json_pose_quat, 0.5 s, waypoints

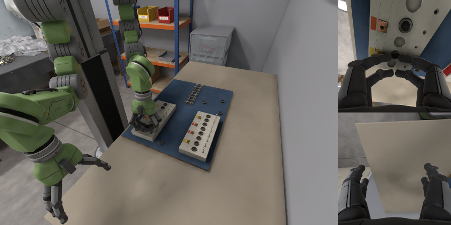R 403 -502 91, 18 0 -98, 0 100 0, 126, tips 18 -74 147, 18 74 147, -18 74 147, -18 -74 147. L 411 -209 37, 4 -16 -99, 96 27 0, 13, tips 18 15 131, 18 -14 132, -18 -9 129, -18 9 129. Base. Camera 708 -557 516, -35 67 -66, 90 44 -3
{"right": {"position": [0.403, -0.502, 0.091], "rotation": [0.088, 0.001, 0.996, -0.002], "gripper": 0.126, "thumb": [0.018, -0.074, 0.147], "index": [0.018, 0.074, 0.147], "middle": [-0.018, 0.074, 0.147], "ring": [-0.018, -0.074, 0.147]}, "left": {"position": [0.411, -0.209, 0.037], "rotation": [0.068, 0.602, 0.794, -0.052], "gripper": 0.013, "thumb": [0.018, 0.015, 0.131], "index": [0.018, -0.014, 0.132], "middle": [-0.018, -0.009, 0.129], "ring": [-0.018, 0.009, 0.129]}, "base": [0.000, 0.000, 0.000]}

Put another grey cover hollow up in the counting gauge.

{"right": {"rotation": [0.086, 0.000, 0.996, -0.002]}, "left": {"position": [0.411, -0.208, 0.037], "gripper": 0.021, "thumb": [0.018, 0.020, 0.131], "index": [0.018, -0.019, 0.132], "middle": [-0.018, -0.016, 0.130], "ring": [-0.018, 0.016, 0.130]}, "base": [0.000, 0.001, 0.000]}
